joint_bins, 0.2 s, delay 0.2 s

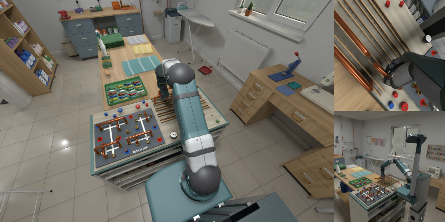R joints 6 50 76 55 164, 686 -68 112, 59 10 -80, -79 -14 -60, 10, tips 15 36 124, 24 61 125, 7 61 125. Torso joints 727. Base. Head -21 51. Camera 11 146 792, 58 -22 -78, -35 -94 0

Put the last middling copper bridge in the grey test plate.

127 123 135 127 87 0 128 130 127 128 127 128 128 127 128 128 128 128 128 128 128
